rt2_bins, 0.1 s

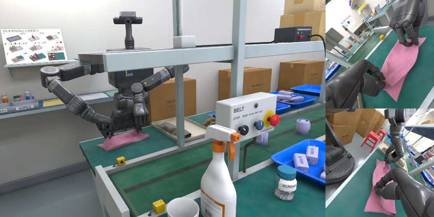R 431 -338 38, 0 9 -100, 2 100 9, 0, tips 12 42 125, 24 50 126, 6 57 126, -10 43 56, -22 42 51. L 440 -163 38, 8 -3 -100, -93 35 -9, 0, tips 18 -37 123, 24 -51 125, 7 -44 124, -10 -43 56, -22 -42 51. Base. Camera 1482 -620 461, -83 49 -27, 51 86 -5

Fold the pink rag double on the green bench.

0 129 128 125 127 127 129 255 128 128 128 128 128 128 128 128 128 128 128 128 128 128 128 129 128 125 128 130 130 255 128 128 128 128 128 128 128 128 128 128 128 128 128 128 128 128 128 128
